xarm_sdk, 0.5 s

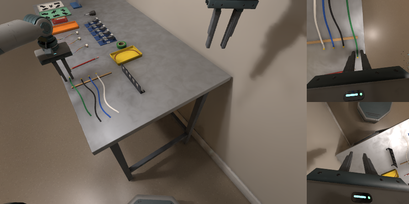R 627 -192 262, 0 0 -100, 0 100 0, 40. L 694 454 20, 0 0 -100, -60 80 0, 21. Camera 132 4 556, 62 2 -79, 4 -100 0
right.set_servo_cartesian([626.5, -191.5, 262.3, 180.0, -0.1, 179.9])
right.set_gripper_position(268)
left.set_servo_cartesian([694.1, 453.8, 19.9, 179.9, 0.2, -142.9])
left.set_gripper_position(137)

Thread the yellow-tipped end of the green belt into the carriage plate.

right.set_servo_cartesian([626.7, -191.6, 262.1, 179.9, -0.1, 179.9])
left.set_servo_cartesian([693.4, 451.1, 16.7, 179.9, 0.0, -146.7])
left.set_gripper_position(90)
